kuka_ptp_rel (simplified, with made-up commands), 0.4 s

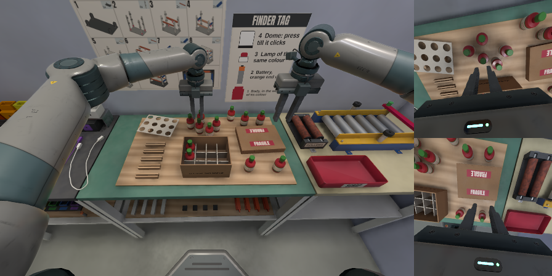R joints 93 49 -83 103 -86 99 -126, 600 -290 211, 0 0 -100, 0 -100 0, 38. L joints 92 14 -93 73 93 -88 59, 700 41 137, -1 0 -100, 1 -100 0, 23. Torso joints 688. Base. Head 0 48. Camera 136 -2 612, 67 0 -74, 0 -100 0

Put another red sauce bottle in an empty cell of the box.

R: PTP_REL {A1 0.02, A2 -0.01, A3 0.01, A4 0.06, A5 0.01, A6 0.02, A7 0.08}
L: PTP_REL {A1 -0.46, A2 -2.03, A3 0.43, A4 -5.27, A5 -0.30, A6 -0.27, A7 -3.21}
